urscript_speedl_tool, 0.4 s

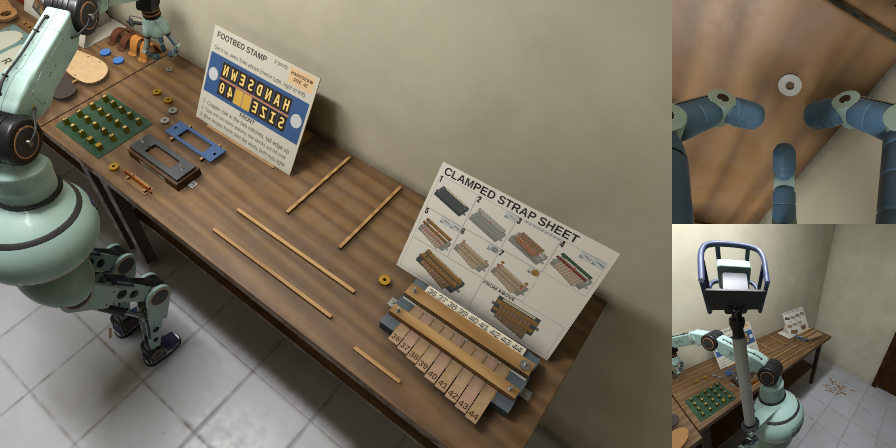R -600 1071 1581, 1 100 0, 69 0 72, 32, tips 0 -24 132, 20 12 133, -21 12 133. Base. Camera 1954, 0 79 61, 100 0 0

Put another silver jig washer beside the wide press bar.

speedl(in_tool([0.006, 0.002, 0.055, 0.01, 0.00, 0.00]), a=5)
rq_move(198)
set_thumb([0.000, 0.000, 0.000])
set_index([0.000, 0.000, 0.000])
set_middle([0.000, 0.000, 0.000])
set_base([0.000, 0.000, 0.000])
